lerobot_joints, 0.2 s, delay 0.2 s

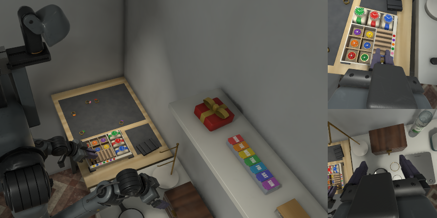R joints -7 -5 6 138 2 -95 -10, 441 -270 283, 59 0 -81, 0 -100 0, 94. L joints -28 20 -42 117 45 -36 1, 325 140 60, 71 0 -70, 0 -100 0, 14. Torso joints 538. Base. Camera 86 -762 1382, 38 57 -73, 88 -46 10
{"right_j1.pos": -7.0, "right_j2.pos": -5.3, "right_j3.pos": 5.8, "right_j4.pos": 138.5, "right_j5.pos": 2.1, "right_j6.pos": -95.4, "right_j7.pos": -9.9, "right_grip.pos": 100, "left_j1.pos": -27.9, "left_j2.pos": 20.3, "left_j3.pos": -42.0, "left_j4.pos": 117.2, "left_j5.pos": 44.8, "left_j6.pos": -36.4, "left_j7.pos": 1.5, "left_grip.pos": 15, "t1.pos": 538.0, "forward.pos": 0.0, "left.pos": 0.0, "turn_left.pos": 0.0}

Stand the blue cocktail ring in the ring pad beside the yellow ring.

{"right_j1.pos": -7.1, "right_j2.pos": -5.3, "right_j3.pos": 5.8, "right_j4.pos": 138.4, "right_j5.pos": 2.1, "right_j6.pos": -95.3, "right_j7.pos": -9.9, "right_grip.pos": 100, "left_j1.pos": -26.2, "left_j2.pos": 20.1, "left_j3.pos": -41.6, "left_j4.pos": 116.9, "left_j5.pos": 44.1, "left_j6.pos": -41.3, "left_j7.pos": 1.7, "left_grip.pos": 26, "t1.pos": 538.8, "forward.pos": 0.0, "left.pos": -0.1, "turn_left.pos": 0.0}
